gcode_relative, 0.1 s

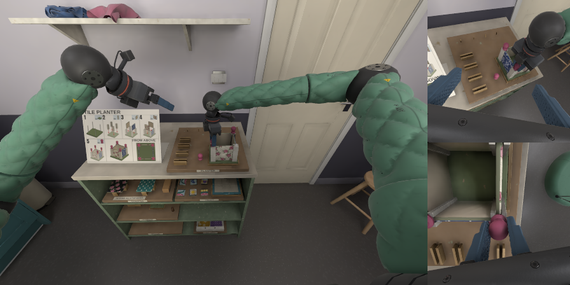R 739 -129 166, 0 0 -100, -100 -6 0, 26. L 676 77 411, 53 -53 -66, -69 -72 2, 110. Base. Camera 150 -16 623, 78 -15 -61, -19 -98 0

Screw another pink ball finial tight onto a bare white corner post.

T1 G91 G1 X0.0 Y0.0 Z0.0 A0.0 B0.0 C0.0 S41.0
